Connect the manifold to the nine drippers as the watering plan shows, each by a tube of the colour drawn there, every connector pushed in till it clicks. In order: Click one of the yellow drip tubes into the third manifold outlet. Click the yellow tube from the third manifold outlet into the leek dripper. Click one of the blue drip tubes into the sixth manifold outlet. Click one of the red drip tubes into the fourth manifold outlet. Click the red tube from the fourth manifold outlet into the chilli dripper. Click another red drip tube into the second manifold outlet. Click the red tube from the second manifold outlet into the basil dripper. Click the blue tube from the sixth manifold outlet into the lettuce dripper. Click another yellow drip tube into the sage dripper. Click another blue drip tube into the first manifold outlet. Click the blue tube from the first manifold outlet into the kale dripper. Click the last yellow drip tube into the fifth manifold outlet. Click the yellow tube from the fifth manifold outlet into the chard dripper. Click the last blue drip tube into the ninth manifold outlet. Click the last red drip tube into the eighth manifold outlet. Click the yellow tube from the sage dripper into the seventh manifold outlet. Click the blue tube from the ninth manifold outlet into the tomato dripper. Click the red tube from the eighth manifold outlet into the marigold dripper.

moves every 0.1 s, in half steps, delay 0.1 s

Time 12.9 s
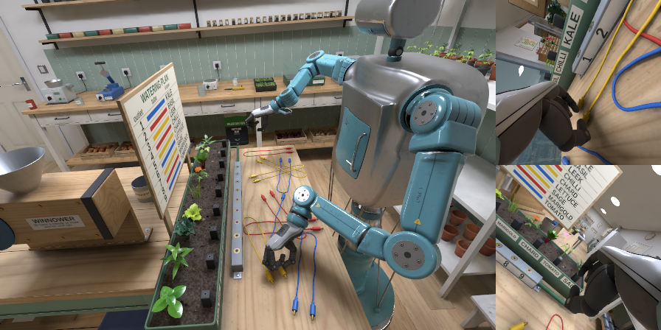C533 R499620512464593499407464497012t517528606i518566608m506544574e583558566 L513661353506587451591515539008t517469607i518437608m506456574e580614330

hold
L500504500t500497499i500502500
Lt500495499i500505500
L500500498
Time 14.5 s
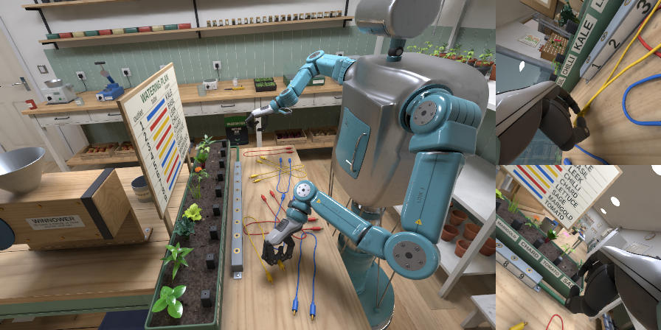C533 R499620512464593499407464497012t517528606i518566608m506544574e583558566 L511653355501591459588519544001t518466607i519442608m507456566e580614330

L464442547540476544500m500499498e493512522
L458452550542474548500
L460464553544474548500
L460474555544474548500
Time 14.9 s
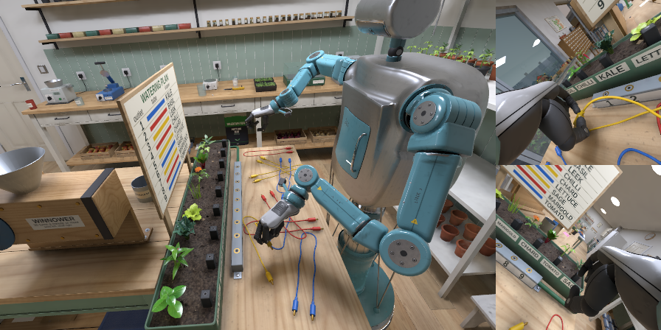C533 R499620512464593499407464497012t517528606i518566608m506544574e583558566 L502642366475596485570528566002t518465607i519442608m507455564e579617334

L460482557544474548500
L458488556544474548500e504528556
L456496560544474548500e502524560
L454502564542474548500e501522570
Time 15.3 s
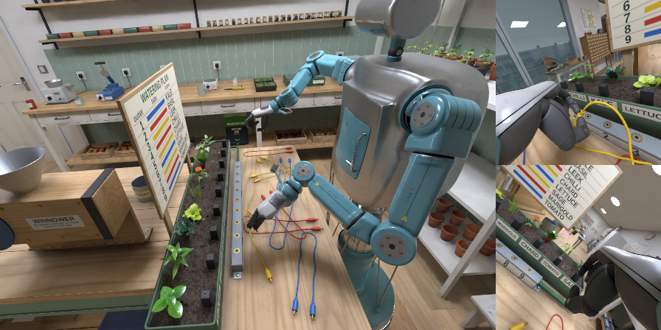C533 R499620512464593499407464497012t517528606i518566608m506544574e583558566 L492638379444582507545523586002t518465607i519442608m507455564e580623345

L451510566542474548500e499520576
L454522564538476543500e493514576
L458532558533480535500
L470536541523488523500
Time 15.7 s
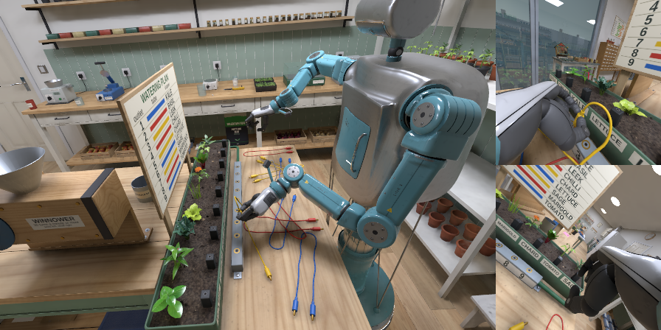C533 R499620512464593499407464497012t517528606i518566608m506544574e583558566 L481640393419556515523507597002t518465607i519442608m507455564e579627361

L485536523514494513500
L494524510
hold
L500500500500500500500
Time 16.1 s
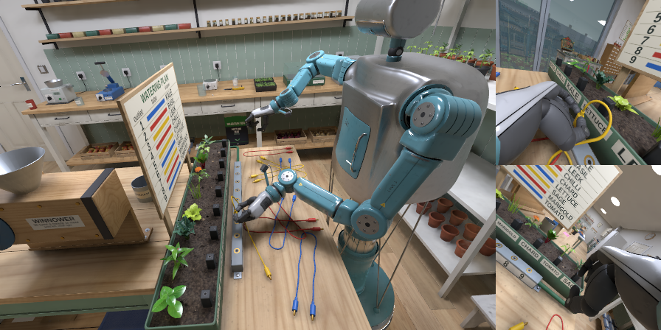C533 R499620512464593499407464497012t517528606i518566608m506544574e583558566 L478646398414548516518500598002t518465607i519442608m507455564e578628369

Lt503474481i505525482m500500499
hold
L502502496502500504500
L504504492t503473480i506525480
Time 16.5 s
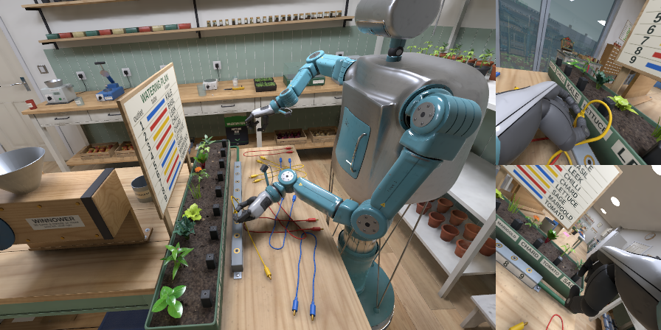C533 R499620512464593499407464497012t517528606i518566608m506544574e583558566 L478646398413548516518500598002t518466607i519442609m507455563e578627369

L504508494502500504500
L500510496
L500510498
L500510500
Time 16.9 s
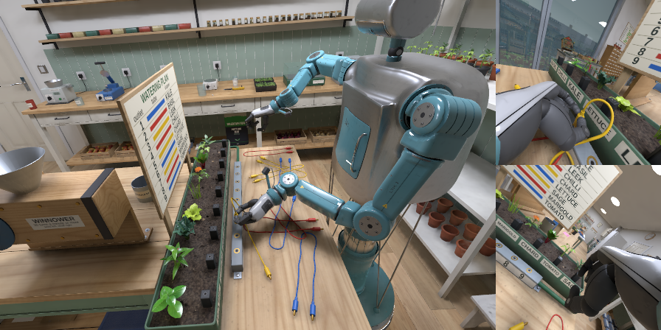C533 R499620512464593499407464497012t517528606i518566608m506544574e583558566 L478647397412545517518500598002t518466608i518442609m507455563e580628368

L502514500500500498500
L502520500
L504524498498500496500
L504524498
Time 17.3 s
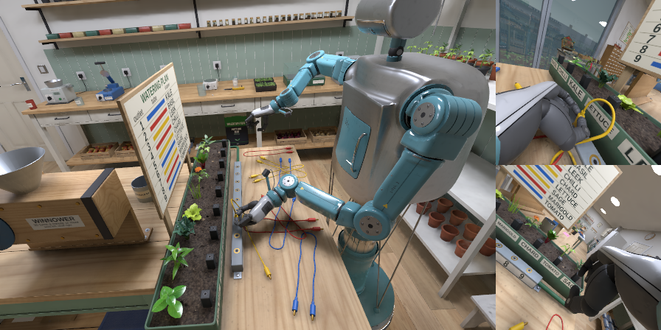C533 R499619512464593499407464497012t517528606i518566608m506544574e583558566 L478649396412545516518500598002t519466608i518442609m507455563e580628368

L504528498498500494500
L502524498
Li505523483
Lt502480487i504516489
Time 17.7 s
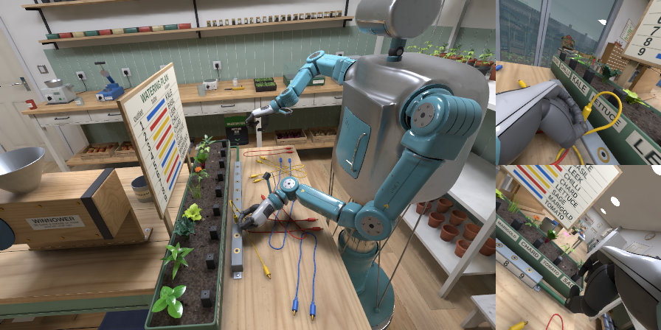C533 R499620512464593499407464497012t517528606i518566608m506544574e583558566 L480653396414548516518500598000t520459603i520450604m507455563e581628368

L494492502i504517489
L494488502502500502500t498500503i500501503m500501512
Lt498498502
Li500502502
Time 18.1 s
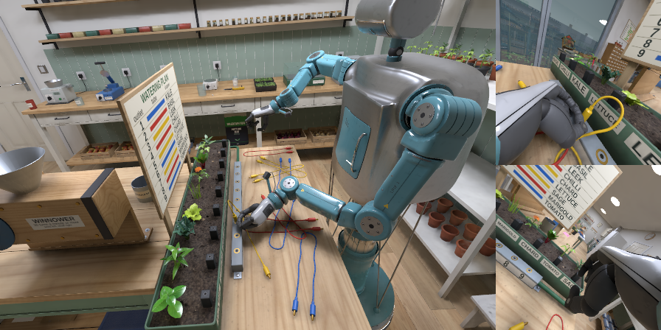C533 R499619512464593499407464497012t517528606i518566608m506544574e583558566 L479652396413547516518500598000t518459605i520449606m507457569e581628368

L494500502t500496501i500504500
L498500500t500496500
L498502500t502491495i502508495m500500499
Lt503484489i504515489m500500497
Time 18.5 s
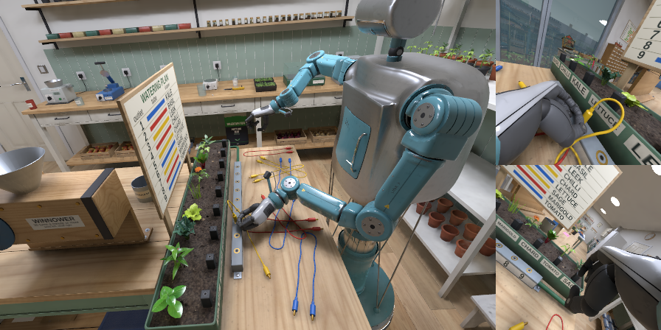C533 R499619512464593499407464497012t517528606i518566608m506544574e583558566 L480651396413546517518499598000t517459607i519449608m507456574e581628368

Lt504479484i505519485
Lt504476480i505522481m500500497
Lt504477482i505521483
Lt503481485i504517486
Lt501493493i501505494m500500501
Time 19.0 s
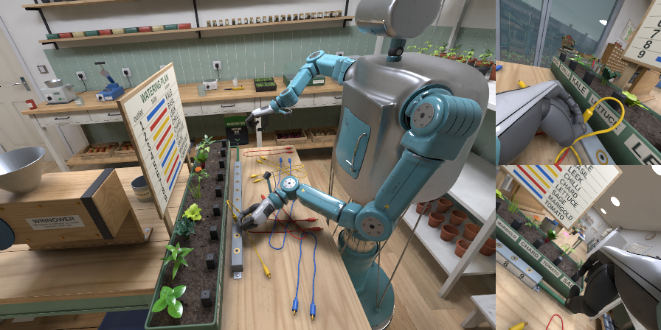C533 R499619512464593499407464497012t517528606i518566608m506544574e583558566 L480652396413547516518499598000t518458607i519449608m507456570e581628368

Lt500506500i499493499m499501503
Lt500509502i499490501
Lt500508502m500500502
Lt500507501m500499501
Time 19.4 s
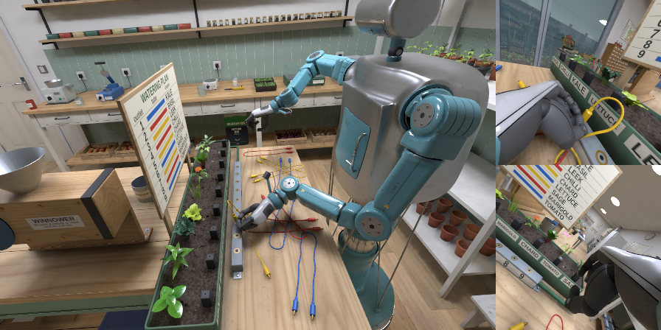C533 R499619512464593499407464497012t517528606i518566608m506544574e583558566 L479652396413547516518499598000t518463606i519442607m506457573e581628368

hold
Lt500501500m500500501
L500494502500500504500t500503500i499497500
L498488504502500512500
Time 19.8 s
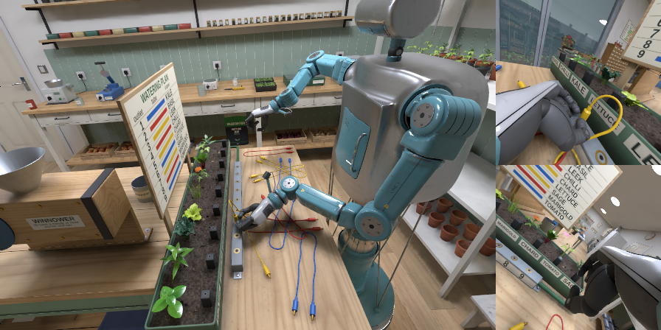C533 R499620512464593499407464497012t517528606i518566608m506544574e583558566 L479652396413546516518500598005t518468607i518439608m506456574e581628368

L496484506503500516500t500502500
L494484506501500516500
L496488504502500510500
hold
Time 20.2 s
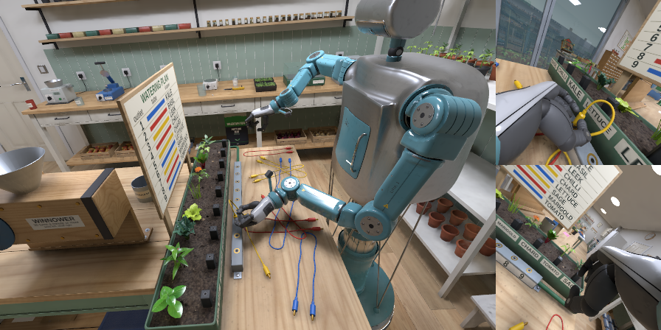C533 R499620512464593499407464497012t517528606i518566608m506544574e583558566 L478648397409537517518500598008t518470607i518436608m506457574e581628368

hold
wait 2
L496496498t500498500i500501500
L492490496t501496498i501504498m500500499
Lt500498500i500503500m499500500
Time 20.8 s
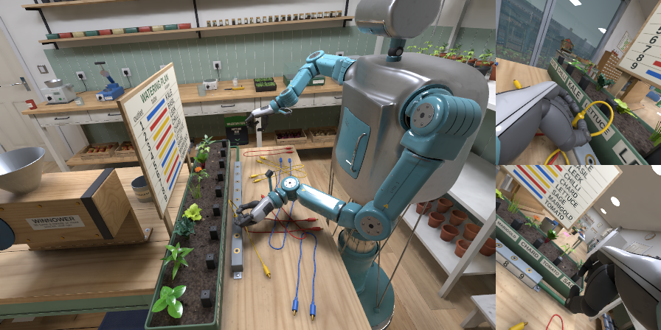C533 R499620512464593499407464497012t517528606i518566608m506544574e583558566 L478647397408536517518500598007t518469607i518437608m506457574e581628368

L498496500t500496500i501505500m500499500
Lm500500501
Li501505500
Lt500498500i500505500
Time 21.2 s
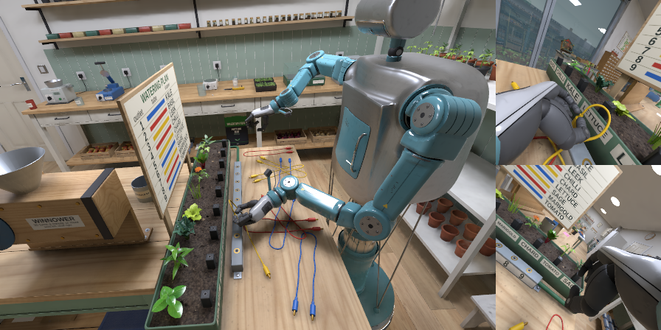C533 R499620512464593499407464497012t517528606i518566608m506544574e583558566 L477646397408536517518500598001t518466606i519442608m506456574e580628368

Lt500498500i500505500
Lt500499498i500503498m500500499
Lt501492495i502508494m500500497
Lt501486491i503513490m500500497
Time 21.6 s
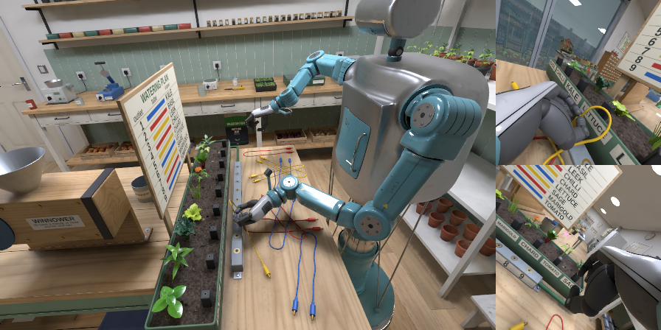C533 R499620512464593499407464497012t517528606i518566608m506544574e583558566 L477646397408536517518500598000t518464606i519445608m506457574e580628368

Lt501486492m500500497
Lt500490494i501509494m500500497
Lt500494497i501506497m500500497
Lt500493496i501506496m500500497
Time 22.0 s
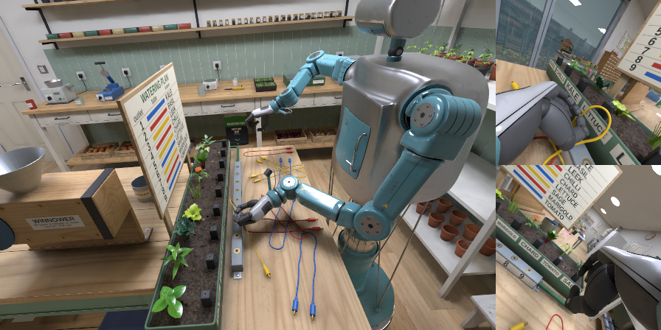C533 R499620512464593499407464497012t517528606i518566608m506544574e583558566 L477646397408536517518500598000t518464606i519445607m506457571e580628368

Lt501491495i502508495m500500497
L500502500t501488493i502511493m500500497
L500508498t501484490i503514490m500500497
L502512498t500488493i501511493m500500497
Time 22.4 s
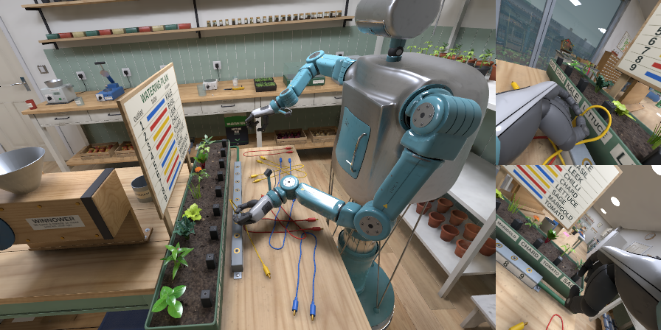C533 R499620512464593499407464497012t517528606i518566608m506544574e583558566 L477646397408536517518500598000t519464606i520446607m506457567e580628368

L504516496t499491495i500508495m500500497
L504522496t500487493i502512493m500499498
L506526496t501485492i503514492
L508530496t501483490i503515491m500499499
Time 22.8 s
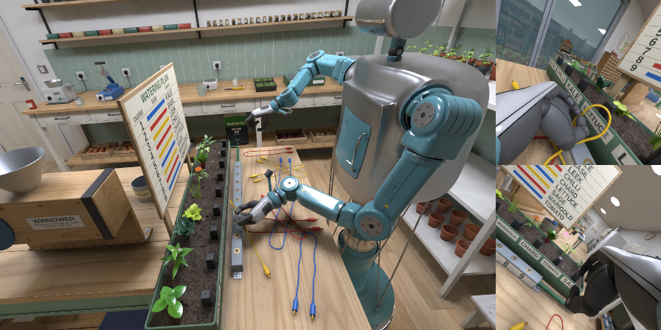C533 R499619512464593499407464497012t517528606i518566608m506544574e583558566 L477647397408535517518500598000t519464606i519446607m506456563e581628368

L508534496t501481488i504517489m500499500
L506532498t501478486i504518487
hold
hold
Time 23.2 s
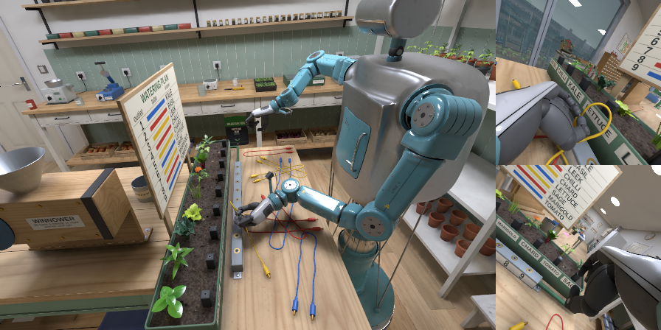C533 R499619512464593499407464497012t517528606i518566608m506544574e583558566 L478648396408534517519500598000t520464606i519447607m506455563e581628368

L506532498i504519487
L506530498
L504524500
L504514502
L502506502
L500500504
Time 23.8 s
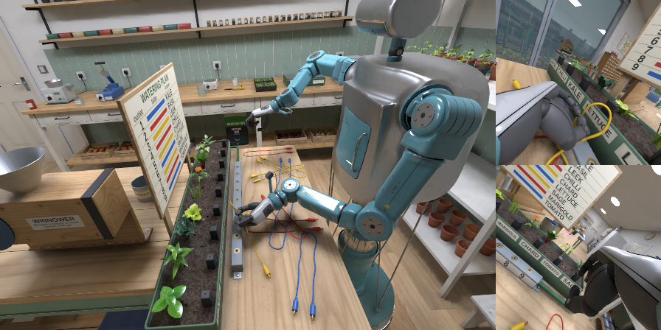C533 R499620512464593499407464497012t517528606i518566608m506544574e583558566 L478648396408535517518500598000t520464607i519447607m506455563e581628368

L500498504500500500500
hold
Lt502477485i505520486
hold
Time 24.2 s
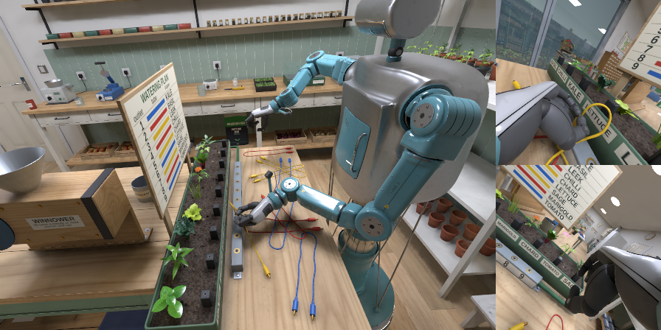C533 R499620512464593499407464497012t517528606i518566608m506544574e583558566 L478648396408536517518500598000t519464607i519446608m506455563e581628368

Lt502478484
Lt501483489i503514490m500500502
Lt500494495i501502496m500501504
Lt498503498i499494499m500503508
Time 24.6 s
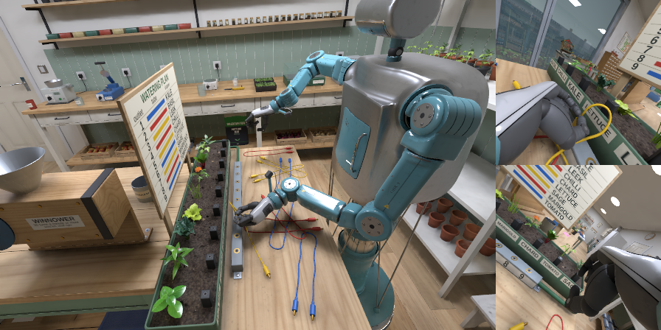C533 R499619512464593499407464497012t517528606i518566608m506544574e583558566 L478648396408536517518500598000t519463608i519446608m506455564e581628368

Lt499504499i499492500m500501508
Lt499505500i499493501m500500506
L502498496
L514492491t499506501i499495500m500500502e509502482
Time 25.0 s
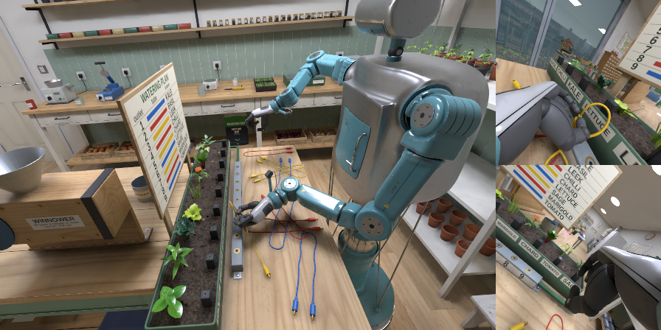C533 R499619512464593499407464497012t517528606i518566608m506544574e583558566 L478648397408536517519500598004t518467606i518438608m506457573e581628368

L529486481498502498500e521502469
L539480467487510485500t500503500e530502449
L542476456475518471500e529496429
L538480449467526461500e517486417
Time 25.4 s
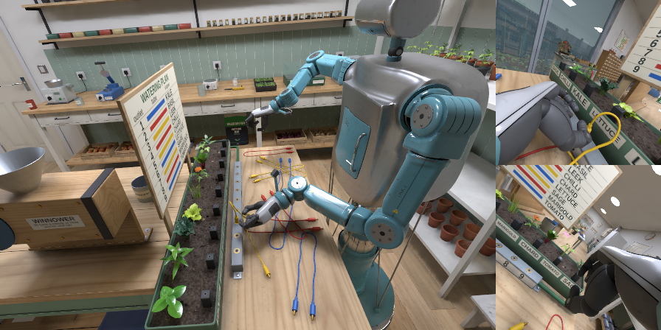C533 R499620512464593499407464497012t517528606i518566608m506544574e583558566 L484644392412544519523505597011t517472606i517434608m506457574e585629362

L532484445462530455500i500501500e503476414
L528490445460532450500t500499500e491468418
L524494447458532450500e481464425
L518498449458532450500e472460435
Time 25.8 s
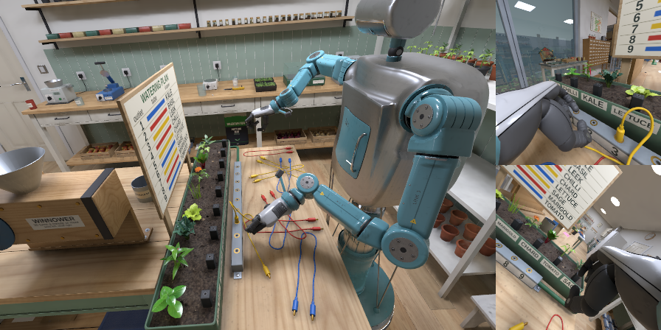C533 R499619512464593499407464497012t517528606i518566608m506544574e583558566 L492642380437575519548518586011t517472606i517434608m506457574e587624344

L516502451460532450500e468460443
L516506451460532450500
L516512451460534450500
L514518450460532450500
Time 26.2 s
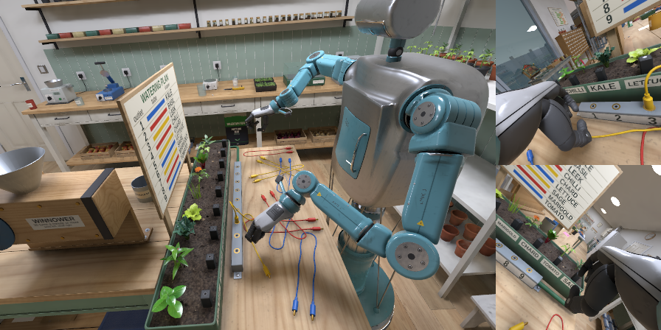C533 R499620512464593499407464497012t517528606i518566608m506544574e583558566 L497644369471596504573520565010t517471606i517435608m506457574e580616331

L512526450460532450500
L510534454464528455500
L509540462469524463500
L507540474477518473500
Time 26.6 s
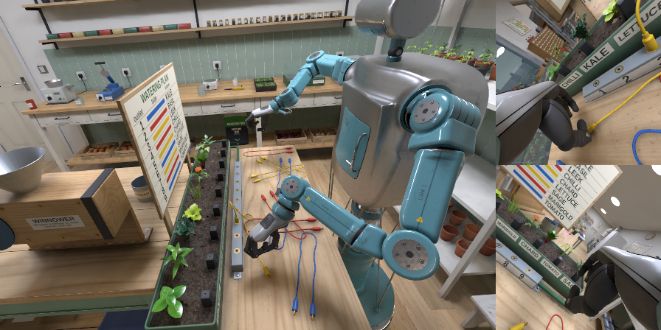C533 R499620512464593499407464497012t517528606i518566608m506544574e583558566 L501650358503598479590506543010t517471606i517435608m506457574e574609326

L503536486487512483500
L502522496494506492500
hold
L500500500
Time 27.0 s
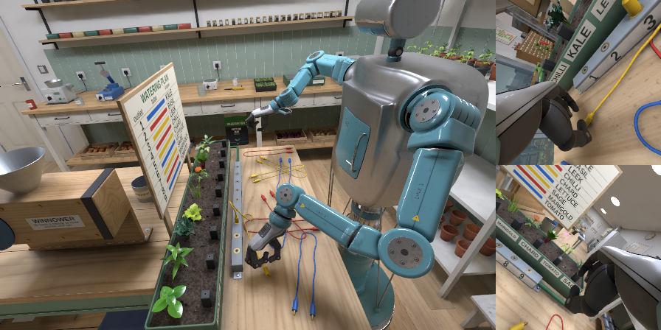C533 R499620512464593499407464497012t517528606i518566608m506544574e583558566 L502656355512595470594499535010t517471606i517435608m506457574e573609327

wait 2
L500506498
L502514496
L502526498498500500500
L500532498e502504504
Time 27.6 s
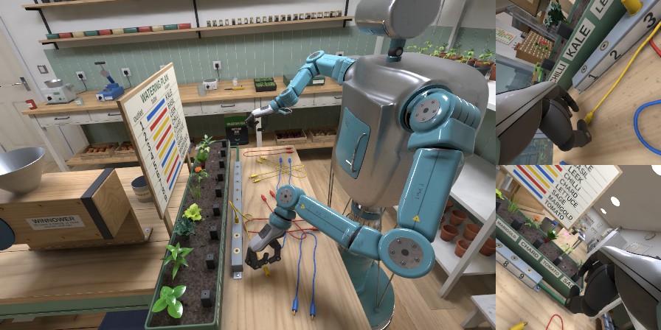C533 R499620512464593499407464497012t517528606i518566608m506544574e583558566 L502658354512595470593500536010t517471606i517435608m506457574e573609327

L500528500e500502504
L500520500
hold
L500504500500500502500t500498500i500503500
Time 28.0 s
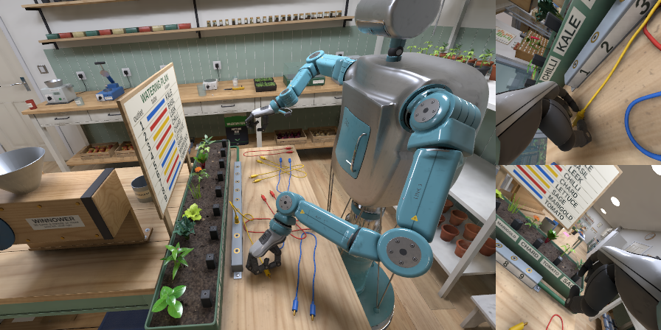C533 R499619512464593499407464497012t517528606i518566608m506544574e583558566 L502663354512594469593500536010t517471606i517435608m506457574e573610328

Lt500496500i500505500
L500502498i501505500
Lt500497500i501505500
Lt500498500i500505500
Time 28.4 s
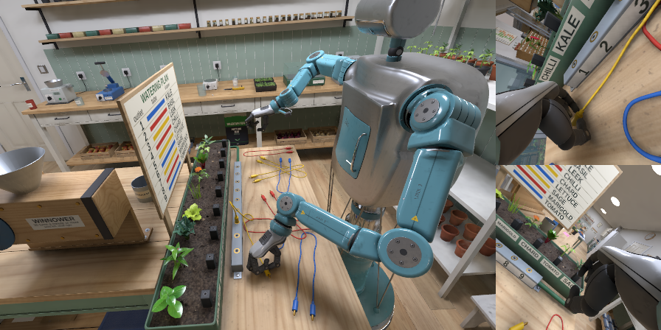C533 R499620512464593499407464497012t517528606i518566608m506544574e583558566 L502664354511595469593501536005t518468606i518439607m506457574e574610328

Lt500499500i500502500
Lt501496497i501505497m500500499
Lt501488493i502511493m500500497
Lt502483490i503516490
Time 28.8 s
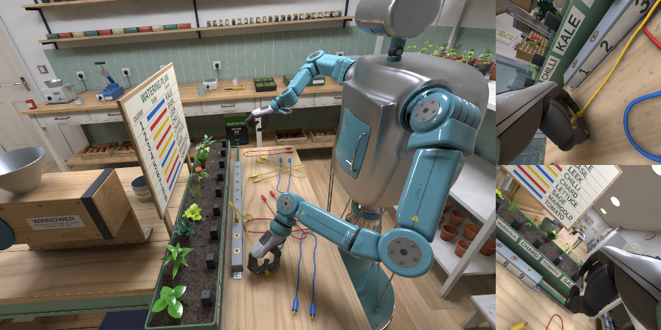C533 R499620512464593499407464497012t517528606i518566608m506544574e583558566 L502664354511595469593501536002t518467606i518441607m506457574e574610328

Lt501488494i502513493m500500497
Lt501491496i502511495m500500497
Lt501492498i498509496m500500497
Lt503491496i496510495m500500497
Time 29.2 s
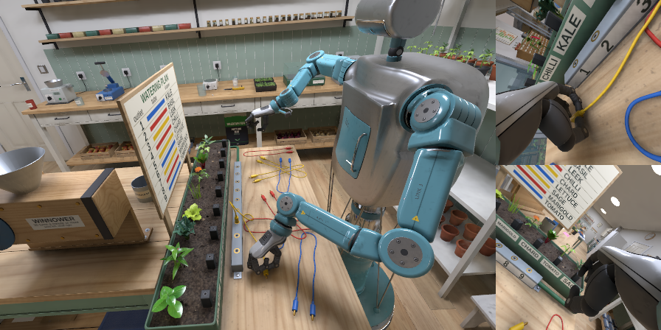C533 R499619512464593499407464497012t517528606i518566608m506544574e583558566 L502663354511595469593501536000t516465604i524443607m507457570e574610328

Lt503488494i501513492m500500497
L500496500t503484491i504516490m500500497
L500480500500500502500t503480488i505520486m500500497
L496460504504498508500
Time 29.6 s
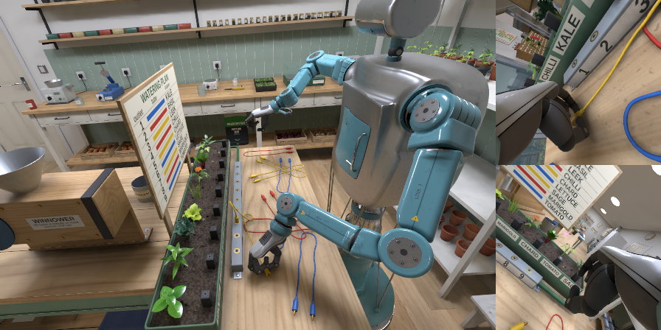C533 R499620512464593499407464497012t517528606i518566608m506544574e583558566 L502663354511595469593501536000t518465605i518443607m507457565e574609327

L496440510511498522500t502484492i503516490m500499497
L493428518519496539500t502488494i503512492
L489422528526496549500t501489495i502512493
L483424537530498555500t502487493i503514491m500499499e533496479
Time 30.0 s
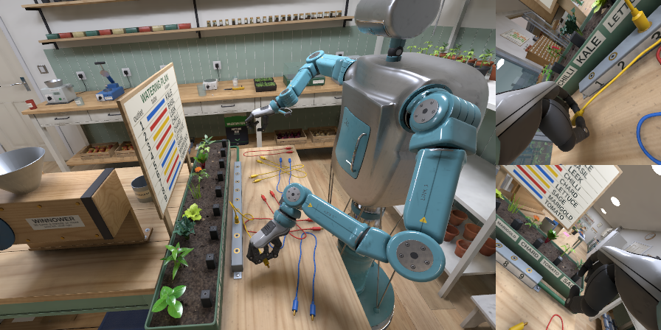C533 R499620512464593499407464497012t517528606i518566608m506544574e583558566 L501652356496597477592513538001t518465605i518443607m507456562e577608324

L478430547534500555500t502484492i503516489m500499500e531502487
L474438553538502555500t503482490i501518487e528510499
L470446559540506554500t504480488i504520485
L466452563542508550500t504477486i505522483
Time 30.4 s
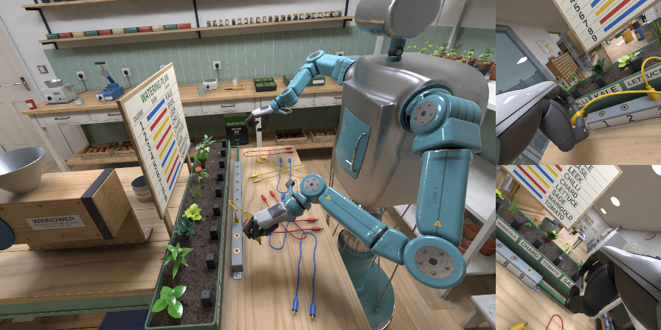C533 R499620512464593499407464497012t517528606i518566608m506544574e583558566 L495636367457590501581538545001t518465605i519443607m507455562e583609321

L461458569544510544500
L457462574547510538500
L451468580549512530500e486534554
L447472586551512522500e472532561
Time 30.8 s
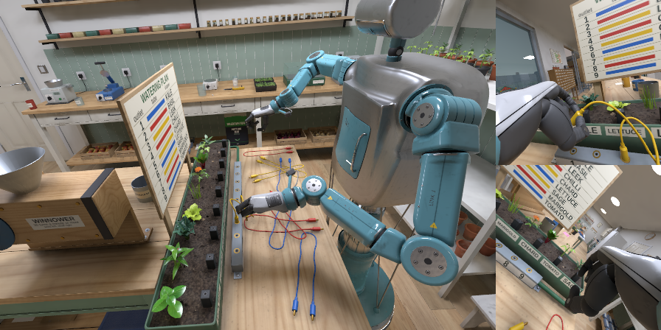C533 R499620512464593499407464497012t517528606i518566608m506544574e583558566 L486626382432567530570547554001t518464605i519443607m507455562e586615329

L445476590552510512500e461530573
L442482594552506502500e455526584
L440490598550504492500e446516592
L440500598547502486500e444508596
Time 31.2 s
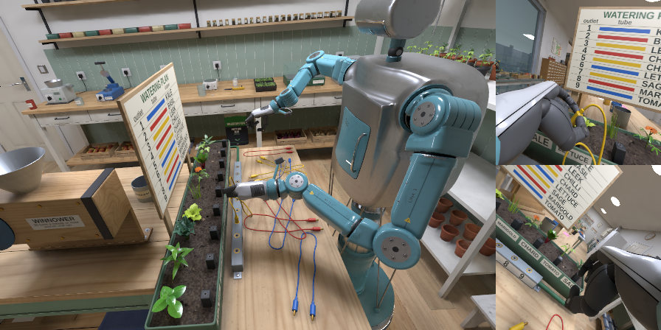C533 R499619512464593499407464497012t517528606i518566608m506544574e583558566 L472620405430541558571527566001t518464605i519443607m507455562e575622349

L445512590539498481500e452502594
L455526574531496481500e463498583
L472534549519496487500t503476485i505523483
L487536526508498492500
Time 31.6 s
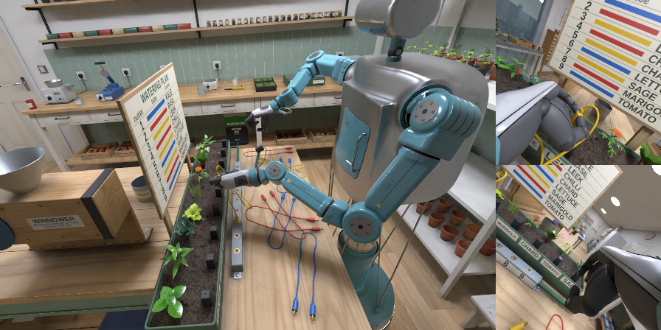C533 R499620512464593499407464497012t517528606i518566608m506544574e583558566 L462622422434533567572502570001t518464605i519443607m507455562e568622364

L496522508t503478486i505522484
L498508500t502482489i504519487m500500499
Lt502485492i503516490m500499498
Lt501489495i502513493
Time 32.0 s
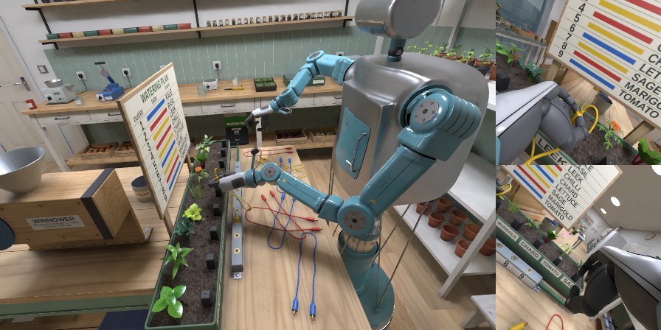C533 R499620512464593499407464497012t517528606i518566608m506544574e583558566 L460627425434532568571497570000t518464605i519442608m507455562e567623368

L500500500504500502500m500500501
L498504498512500512500
L500510500515500521500
L502514502509500514500i495510494
